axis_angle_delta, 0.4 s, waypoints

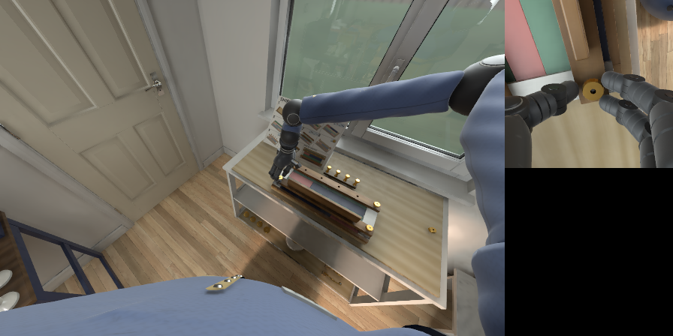R 675 -7 831, 0 1 -100, -76 64 1, 24, tips 0 -23 176, 15 24 178, -15 24 178. Base. Camera 133 14 1513, 63 15 -76, 23 -97 0

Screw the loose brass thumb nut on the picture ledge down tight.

position: 0.0 0.3 0.0; rotation: 0.00 -0.01 1.00 45.9; gripper: 1.6; thumb: 0.0 0.4 0.1; index: 0.0 -0.4 0.1; middle: 0.0 -0.5 0.0
base: 0.0 0.0 0.0
